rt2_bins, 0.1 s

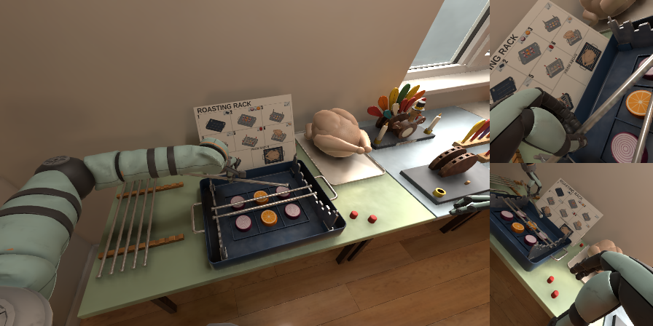R 441 -367 252, -5 19 -98, 77 64 9, 80, tips 12 -7 104, 17 85 105, 3 85 106. L 549 201 140, -1 -2 -100, -100 -8 1, 5, tips 12 -28 105, 17 -45 102, 4 -45 101. Base. Head 16 37. Camera 137 23 626, 70 22 -68, 27 -96 -3

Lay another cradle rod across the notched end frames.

0 128 128 128 128 128 128 3 128 128 128 128 128 128 128 128 128 134 116 128 127 127 142 255 128 128 128 128 128 128 128 128 128 128 128 128 128 128
